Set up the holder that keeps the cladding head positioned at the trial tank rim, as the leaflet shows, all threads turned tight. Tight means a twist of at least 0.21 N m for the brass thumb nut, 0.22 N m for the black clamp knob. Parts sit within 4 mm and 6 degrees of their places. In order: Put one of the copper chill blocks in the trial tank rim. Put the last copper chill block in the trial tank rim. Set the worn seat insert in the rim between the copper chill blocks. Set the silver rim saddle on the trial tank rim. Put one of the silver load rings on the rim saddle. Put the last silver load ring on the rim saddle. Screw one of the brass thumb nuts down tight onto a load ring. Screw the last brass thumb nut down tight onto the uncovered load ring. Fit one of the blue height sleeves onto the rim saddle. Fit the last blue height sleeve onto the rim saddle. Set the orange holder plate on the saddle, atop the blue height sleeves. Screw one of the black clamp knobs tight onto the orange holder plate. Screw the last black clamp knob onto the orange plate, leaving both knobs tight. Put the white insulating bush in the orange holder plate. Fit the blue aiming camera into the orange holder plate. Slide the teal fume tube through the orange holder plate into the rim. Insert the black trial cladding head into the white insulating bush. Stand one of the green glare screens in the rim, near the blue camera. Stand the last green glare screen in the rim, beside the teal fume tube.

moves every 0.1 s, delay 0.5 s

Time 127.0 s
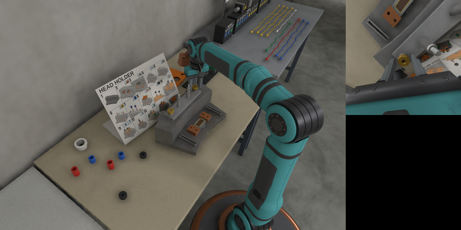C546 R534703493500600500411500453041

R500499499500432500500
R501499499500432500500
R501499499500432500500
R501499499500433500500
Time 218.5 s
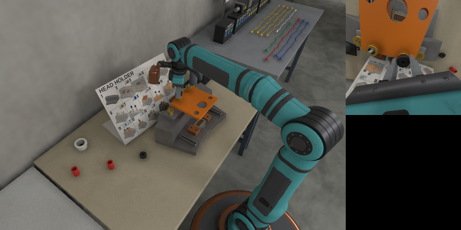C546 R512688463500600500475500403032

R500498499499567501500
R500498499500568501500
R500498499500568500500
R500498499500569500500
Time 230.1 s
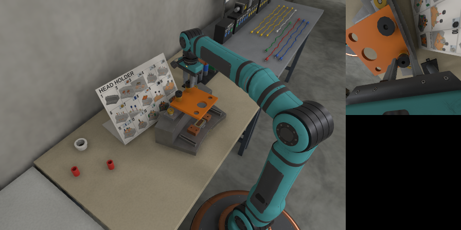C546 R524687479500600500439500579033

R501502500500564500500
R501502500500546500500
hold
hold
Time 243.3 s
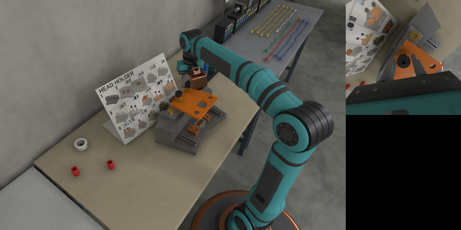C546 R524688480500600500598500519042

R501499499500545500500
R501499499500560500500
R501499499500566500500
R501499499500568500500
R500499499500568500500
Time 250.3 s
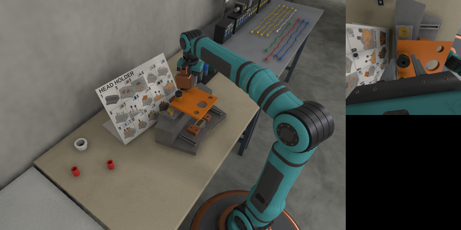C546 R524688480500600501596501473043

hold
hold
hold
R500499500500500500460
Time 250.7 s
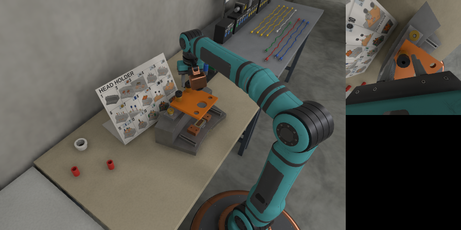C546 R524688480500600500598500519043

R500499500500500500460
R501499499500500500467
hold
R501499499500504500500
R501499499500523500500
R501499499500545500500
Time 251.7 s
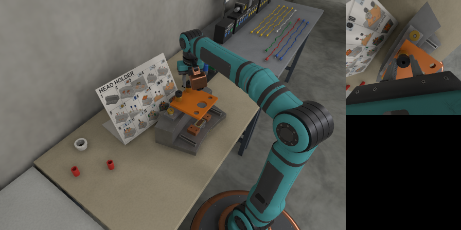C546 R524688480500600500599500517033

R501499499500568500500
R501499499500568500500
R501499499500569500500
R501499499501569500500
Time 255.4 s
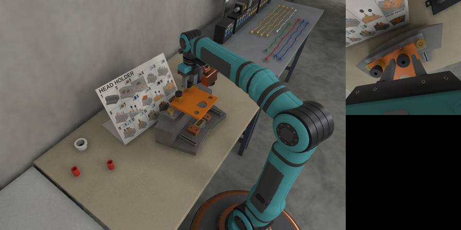C546 R524688479500600500575500566043

R500499499500432500500
R500499499500433500500
R500499499501433500500
R501499499501433500500
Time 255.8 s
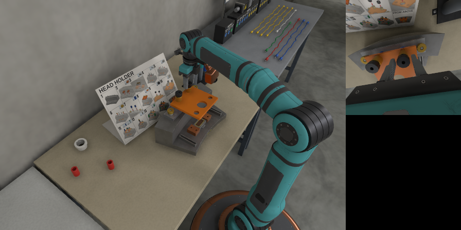C546 R524688480500600500551500586043

R501499499501432500500
R501499499500432500500
R501499499500432500500
R501498499500433500500
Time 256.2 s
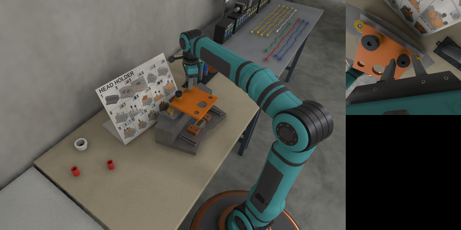C546 R524688480500600500473500596043

R501498499500433500500
R501499499500433500500
R501499500500433501500
R501499500500432501500
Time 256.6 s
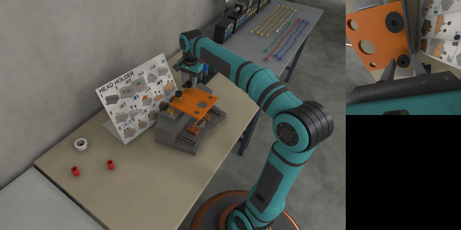C546 R524688480500600500411500547043

R501499499500432500500
R500499499500432500500
R500499499500433500500
R500499500500433500500
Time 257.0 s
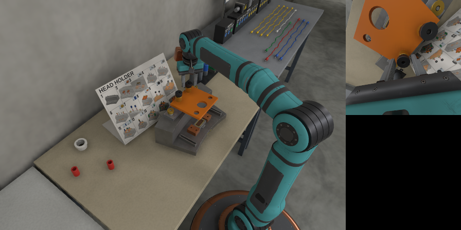C546 R524688479501600500405501468043

R501499499500433500500
R501499499500433500500
R501498499499433500500
R501499500499432499500
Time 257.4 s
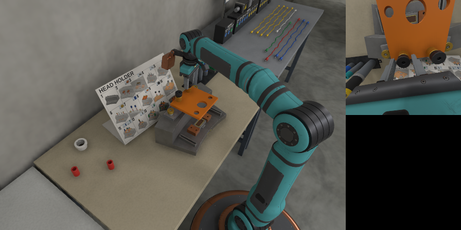C546 R524688479500600501459501409043

R500499500500432499500
R500499499500432500500
R500498499500436500500
R501499499500446500500
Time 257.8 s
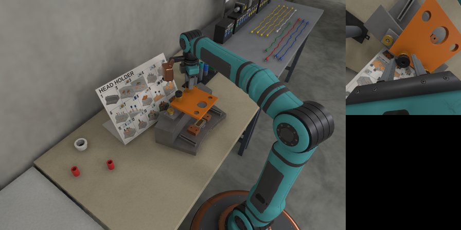C546 R524688479500600501537501407043

R501499499500459500500
R501499499500476500500
hold
hold
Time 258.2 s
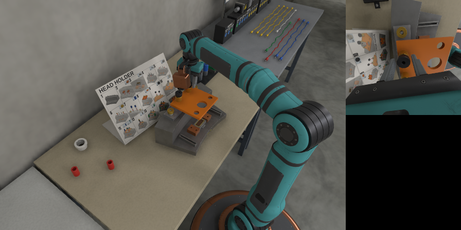C546 R524688480500600500593500464043

hold
hold
hold
R501499499500500500460
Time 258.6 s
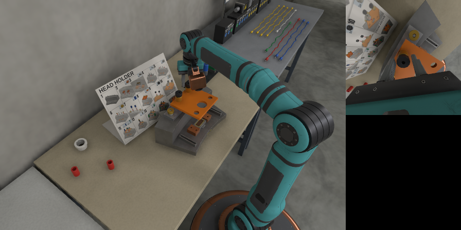C546 R524688480499600500599501517043

R501499499500500500460
R500499499500500500461
hold
R501499499500504500500
R501499499500523500500
R501499499500545500500
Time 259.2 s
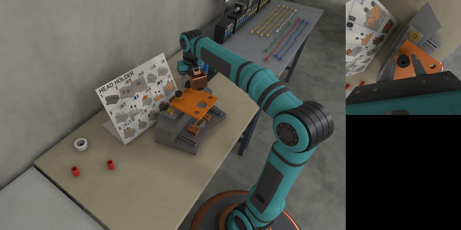C546 R524688480500600500598500519039

R501499499500561500500
R501499499500566500500
R501499499500568500500
R501499499500568500500
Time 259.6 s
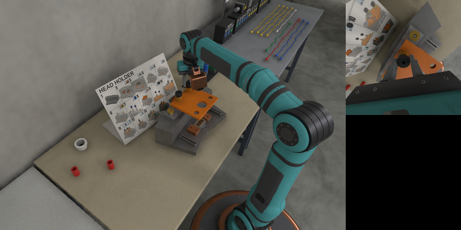C546 R524688480500600500599500517033

R501499499500568500500
R501499499500568500500
R501499499500568500500
R501499499500569500500
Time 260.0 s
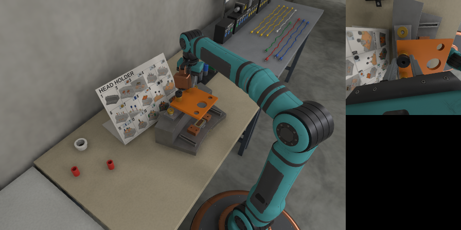C546 R524688480500600500586500449033

R501499499500569500500
R501499499500568500500
R501499499500568500500
R501499499500568500500
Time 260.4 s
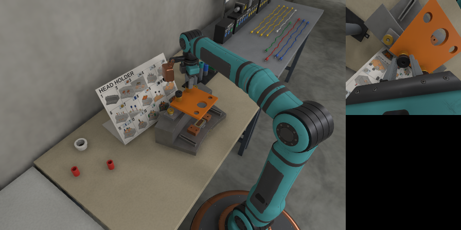C546 R524688480500600500522500402033

R501499499500569500500
R501499499500569500500
R501499499500568500500
R501499499501568500500
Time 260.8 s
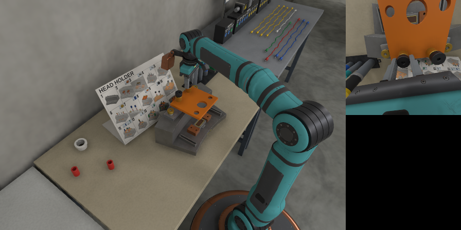C546 R524689480500600500443500418033

R501499500501568500500
R501499500501569500500
R501499500501568500500
R501499500501568500500
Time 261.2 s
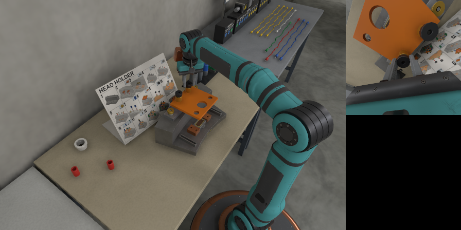C546 R524689479500600500401500486033

R501499499501568500500
R501499499501569500500
R501499499500569500500
R501499499500569500500
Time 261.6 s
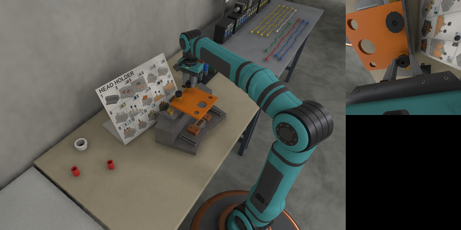C546 R524689479500600500422500563033

R501499499500570500500
R500499499500566500500
R500499500500547500500
R500499500500526500500
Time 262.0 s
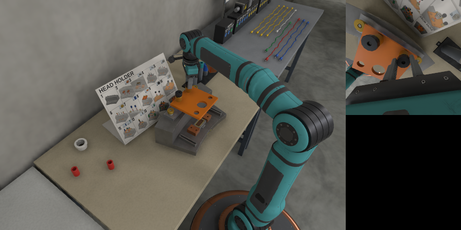C546 R524689480500600500492500600033

hold
hold
hold
hold
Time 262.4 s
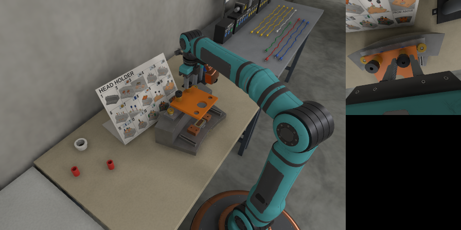C546 R524689479500600500565500576034

R501499499500501500510
hold
hold
hold
R501498499500488500500
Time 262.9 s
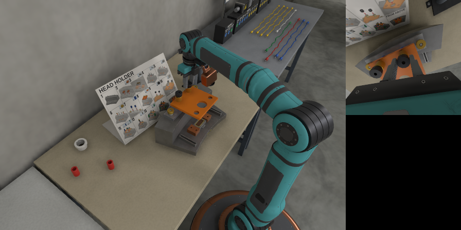C546 R524689480500600500575500567033

R501498499500467500500
R501499499500447500500
R500499499500437500500
R500499499500434500500
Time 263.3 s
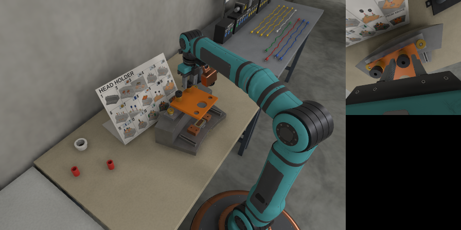C546 R524689480500600500575500566043

R500499499500433500500
R501499499500433500500
R501499499501433500500
R501499499501433500500
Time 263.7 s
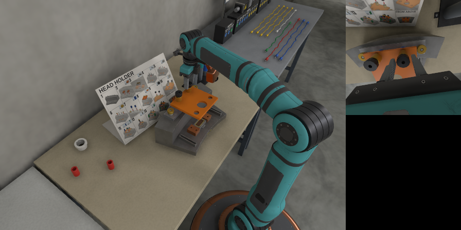C546 R524689480500600500543500591043

R501498499500433500500
R501498499500433500500
R500499500500433500500
R500499499500439501500
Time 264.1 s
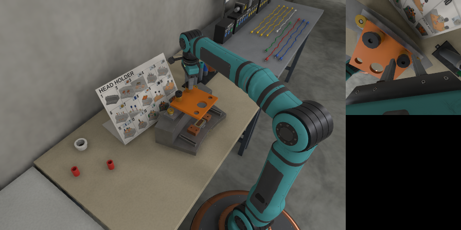C546 R524689480500600500464500593043

R501499499500450501500
R501499499500466500500
R501499499500482500500
R500499499500493500460
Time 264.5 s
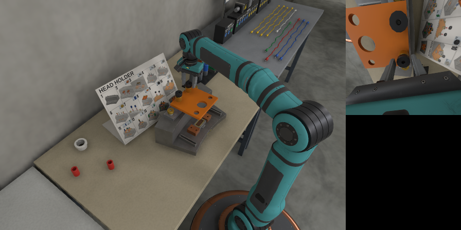C546 R524689480501600500408501539043

R501499499500499501460
R501499499500500501467
hold
R501499499500512500500
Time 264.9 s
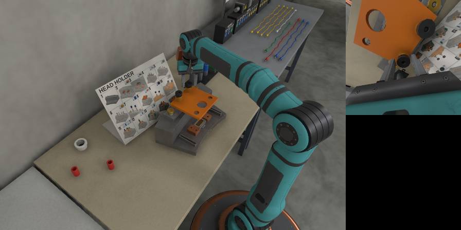C546 R524689480500600500401500484043

R501499499500532500500
R501499500500551500500
R501499500501561500500
R501499500501565500500
R500498499500566500500
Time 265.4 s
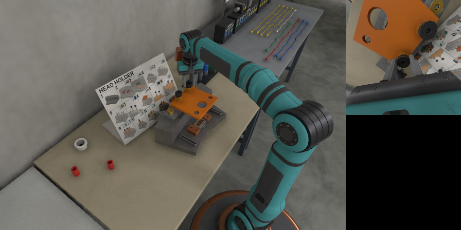C546 R524689480500600500402500480033

R500498499500566500500
R501499499500566500500
R501499499500554500500
R501499499500533500500
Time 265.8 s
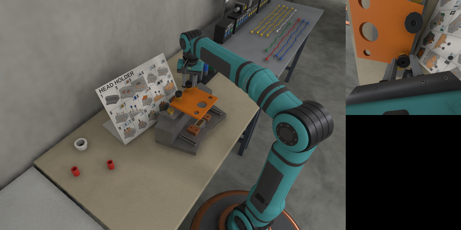C546 R524689480500600500404500527034

hold
hold
hold
hold
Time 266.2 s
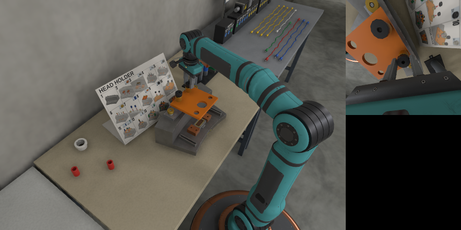C546 R524689480500600500450500587033

R500499499500502500511
hold
hold
hold
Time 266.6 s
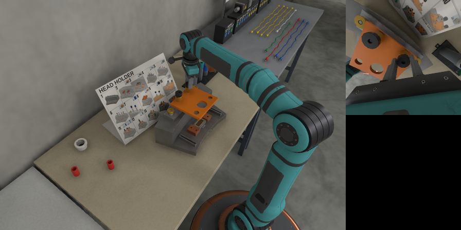C546 R524689480500600500476500597033

R501495499500500500500
R501489499500499500500
R500483498500494500500
R498479495500486500500
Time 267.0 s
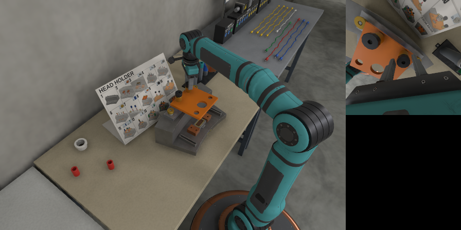C546 R524689480500600500477500597044

R495479492500475500500
R493483489500465500500
R491487487500457500500
R490492486500454500500
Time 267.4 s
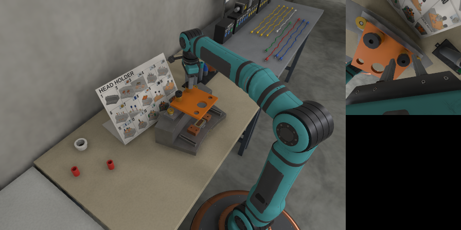C546 R524687479500600500477500597044

R491495485500453500500
R491498485500453500500
R491499485500453501500
R490500486500453501500
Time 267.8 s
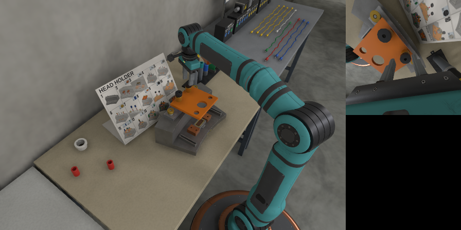C546 R522681477500600500448500585044

R490500486500453500500
R490500486500453500500
R491501486500453500500
R492502486500455500500
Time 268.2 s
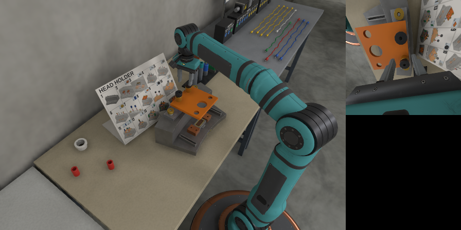C546 R519679472501600500410500544044

R492504487500459500500
R494505489500465501500
R496509492499474501500
R497513494499484501500
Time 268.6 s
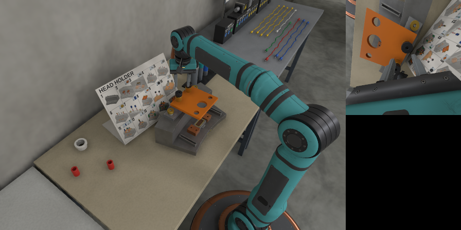C546 R515680468501600500401501489044

R499516497500492500500
R500517498
R501512499
R501506499
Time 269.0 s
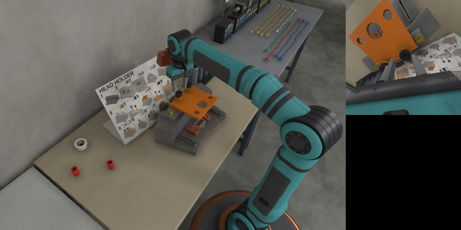C546 R512682464500600501417501444044

R501502499500501500460
R501500499500501500460
R500499499500500500467
hold
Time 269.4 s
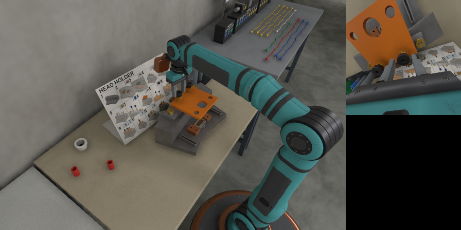C546 R512687463500600500424500435044

R500499499500512500500
R500499499500534500500
R501499499500555501500
R501499499500567501500
